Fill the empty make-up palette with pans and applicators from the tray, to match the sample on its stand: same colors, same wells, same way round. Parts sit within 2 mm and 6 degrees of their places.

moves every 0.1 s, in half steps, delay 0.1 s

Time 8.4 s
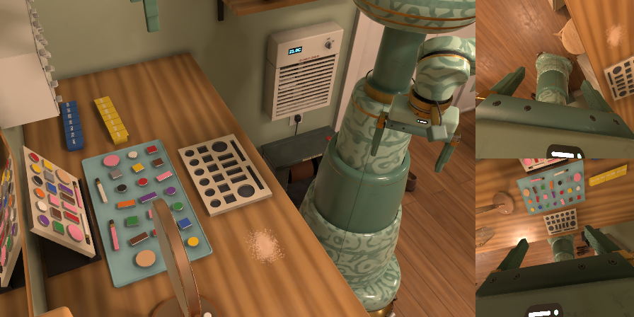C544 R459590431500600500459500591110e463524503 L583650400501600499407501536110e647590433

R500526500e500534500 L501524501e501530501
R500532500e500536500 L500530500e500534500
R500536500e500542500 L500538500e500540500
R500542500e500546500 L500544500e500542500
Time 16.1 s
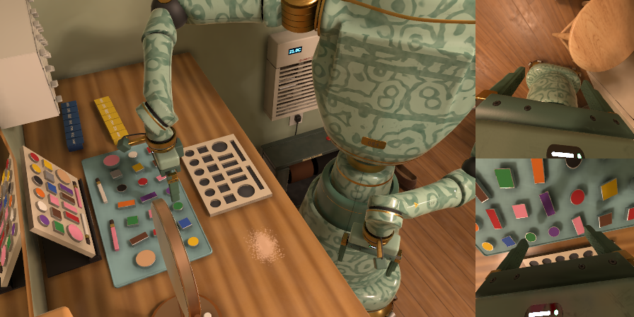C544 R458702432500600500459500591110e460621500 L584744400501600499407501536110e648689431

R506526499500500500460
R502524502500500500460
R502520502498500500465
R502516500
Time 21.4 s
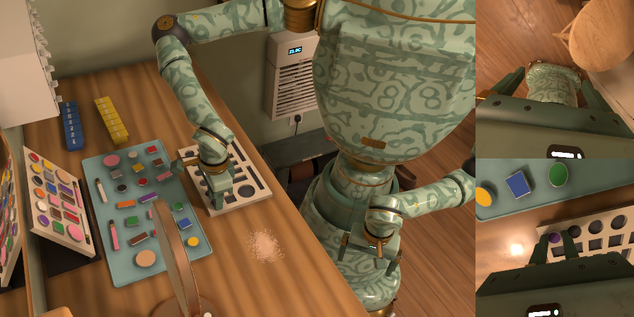C544 R488709422500600500459500591028e461629485 L584744400501600499407501536110e648689431

R498476504
R483472512
R465474527
R446476541
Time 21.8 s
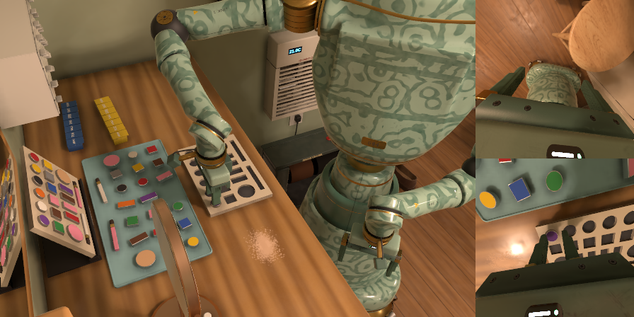C544 R484704425500600500459500591028e460626490 L584744400501600499407501536110e648689431

R429478551502500500507
R422482559
R420486560500500500500
R420490560
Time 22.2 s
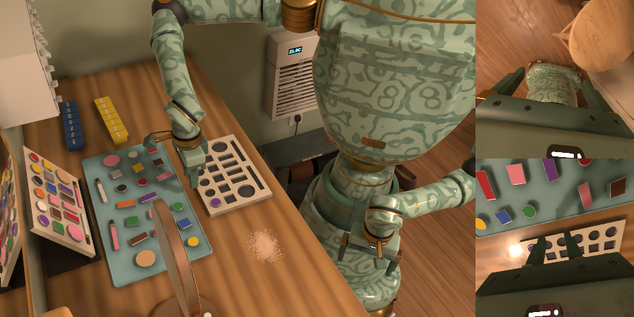C544 R468700437500600500459500591035e460620505 L584744400501600499407501536110e648689431

R420494560
R420498558
R420500558
R420504558
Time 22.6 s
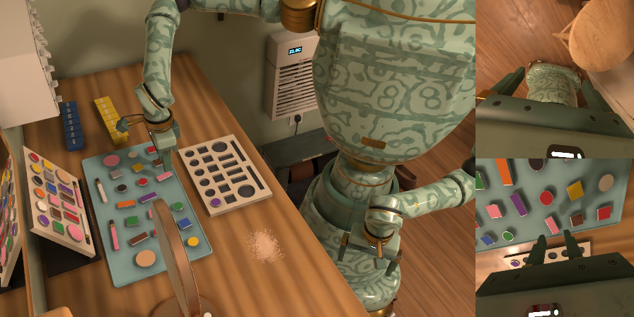C544 R451700449500600500459500591035e462615515 L584744400501600499407501536110e649689431

R420508558
R426514555
R435516550
R450518537
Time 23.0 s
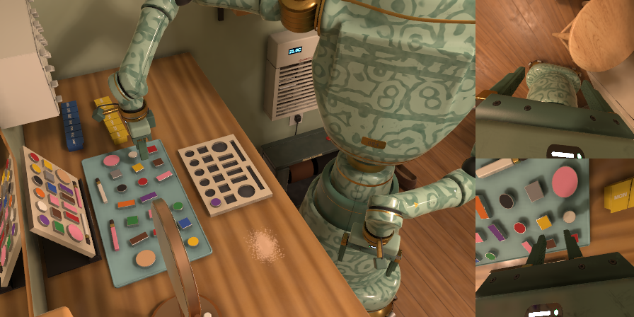C544 R434702461501600500459500591035e463614518 L584744400501600499407501536110e649689431

R465516527
R481510514
R493504505
R500502502
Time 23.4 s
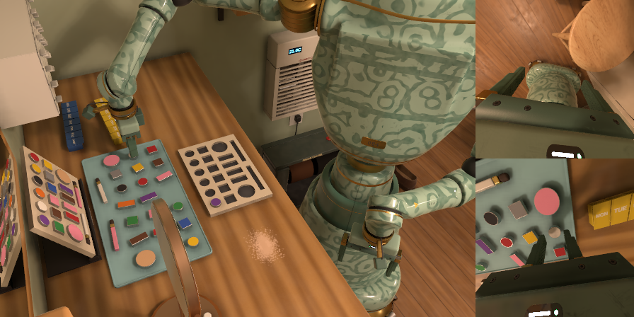C544 R429705464500600500459500591035e463614518 L584744400501600499407501536110e648689431

hold
R500500500
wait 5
R502498500
hold
R500498500
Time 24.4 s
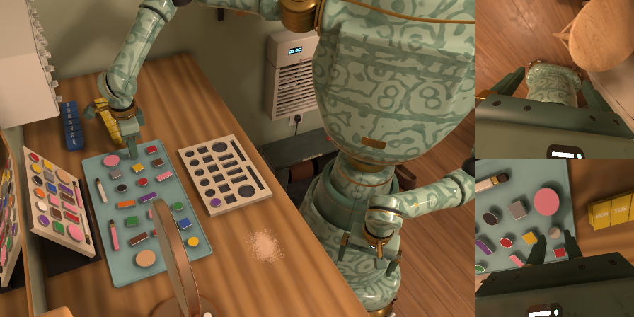C544 R429705464500600500459500591035e463614518 L584744400501600499407501536110e648689431

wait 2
R500508500
R500516500
R500518500
R500514500
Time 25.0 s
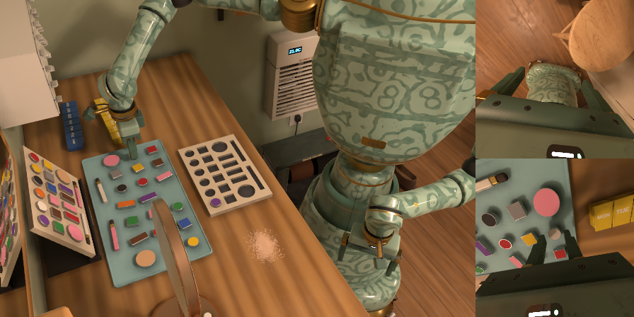C544 R429708464500600500459500591035e463615517 L583744400501600499407501536110e648689431

R500508500
R500504500
hold
hold
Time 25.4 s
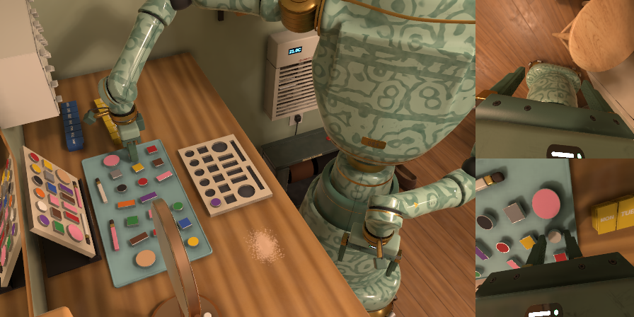C544 R429709464500600500459500591035e463616516 L584744400501600499407501536110e648689431

R502498502500498500489
hold
R500500500500500500500
R500500500500500500497
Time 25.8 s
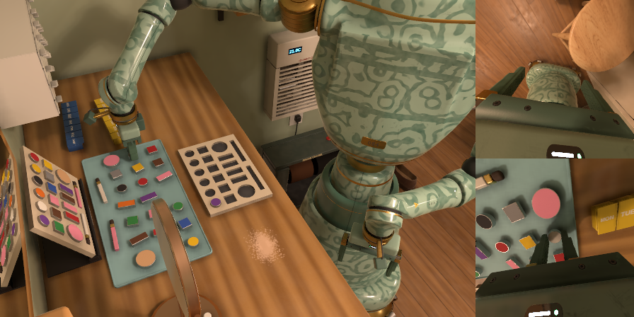C544 R429709464500600500459500591025e463616516 L584744400501600499407501536110e648689431

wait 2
R500496500
R500486500
R504474498
R521472488
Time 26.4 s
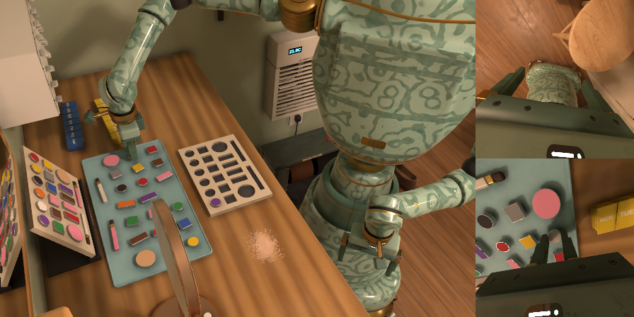C544 R429707464500600500458500591025e463615517 L583744400501600499407501536110e648689431

R539474476
R560478462
R579480452
R588484446
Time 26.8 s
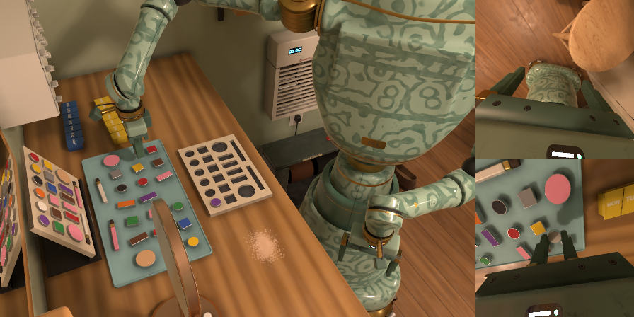C544 R439702458500600500459500591025e463614518 L583744400501600499407501536110e648689431

R590490445
R590494445
R590498445
R588502446e489520453
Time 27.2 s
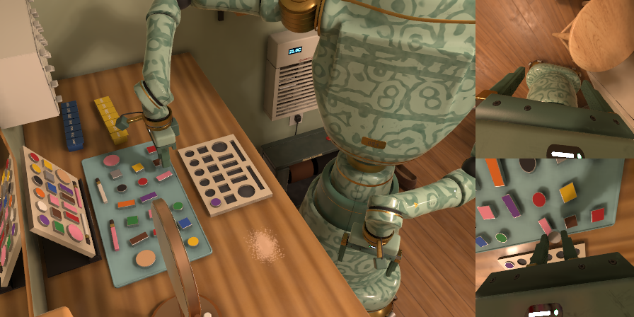C544 R458700446500600500459500591025e462617512 L583744400501600499407501536110e648689431

R588506446e490520443
R582510448
R575516455
R558518466
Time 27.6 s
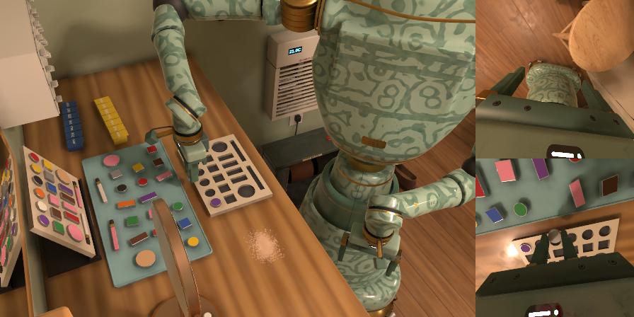C544 R477702435500600500459500591025e460622500 L584744400501600499407501536110e648688431

R538516478
R521512488
R511506495
hold
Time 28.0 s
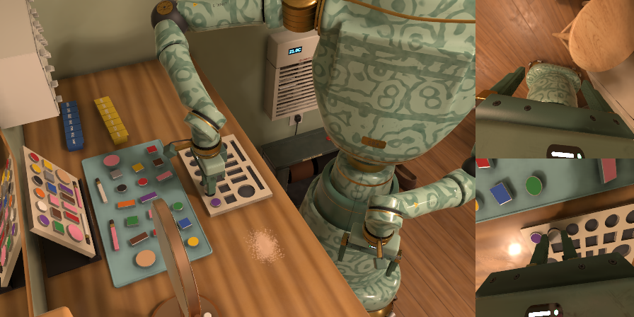C544 R484705431500600500459500591025e460625495 L584744400501600499407501536110e648688431

hold
hold
R500504500
R498508500
R498510502
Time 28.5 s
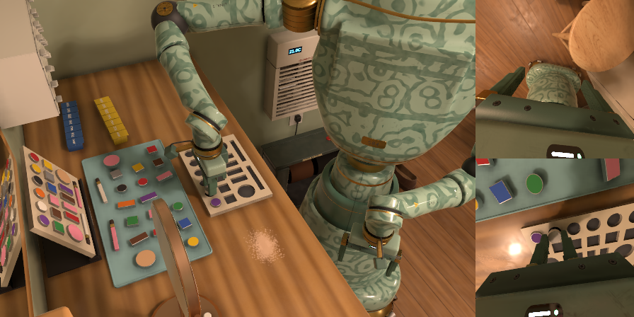C544 R484706431500600500459500591025e460625494 L584744400501600499407501536110e648688431

R500510502
R502510500
R502508500
R500506500
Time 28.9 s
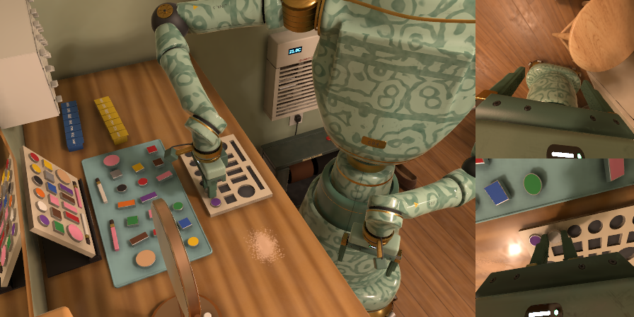C544 R484708431500600500459500591025e460626494 L584744400501600499407501536110e648688431

hold
hold
R500500500
hold
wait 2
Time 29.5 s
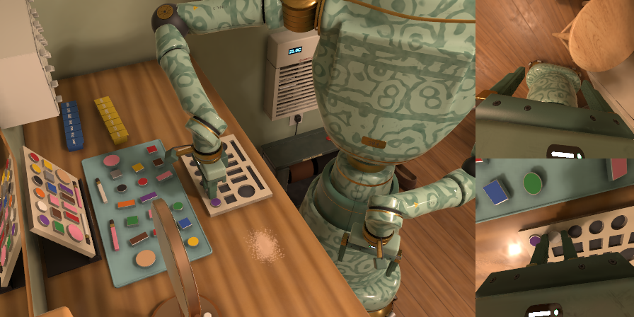C544 R484709431500600500459500591025e460626494 L584744400501600499407501536110e648688431

R500500500500500500504
hold
R500496500
R500484502
R497476494
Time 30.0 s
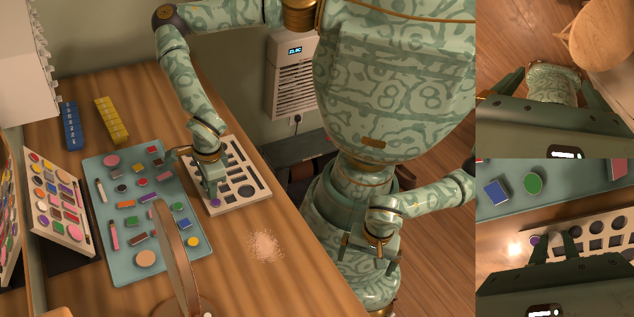C544 R484708431500600500459500591029e460625494 L584744400501600499407501536110e648688431

R490476477
R480480458
R468482437
R462484422500500500506
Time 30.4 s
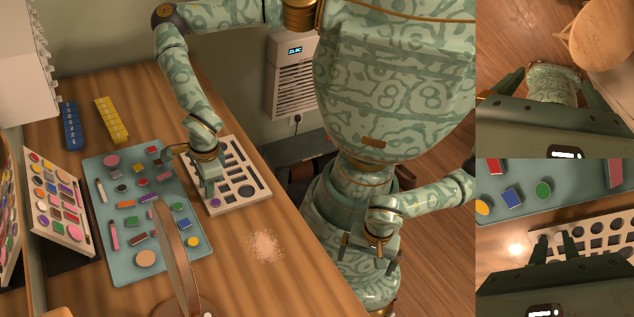C544 R481703424500600500459500591029e460625489 L584744400501600499407501536110e648688431

R460488418
R460492418
R460498418
R462502420
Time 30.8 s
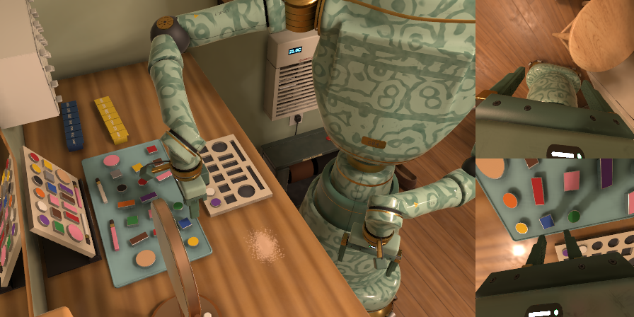C544 R472701407501600500459500591035e463628474 L584744400501600499407501536110e648688431

R463508426
R468512437
R477514451
R485512468
